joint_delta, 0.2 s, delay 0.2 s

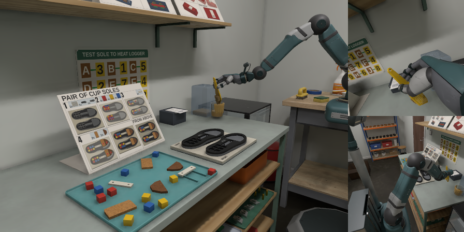R joints -27 30 109 -30 69, 658 341 222, 36 81 -46, 93 -37 8, 15, tips 14 32 124, 23 61 125, 7 63 124. Torso joints 630. Base. Camera -62 1590 422, 62 -75 -25, -77 -64 0

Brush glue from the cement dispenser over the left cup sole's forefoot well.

R399530396675377485t501523491i499492497m498487494 B500500500
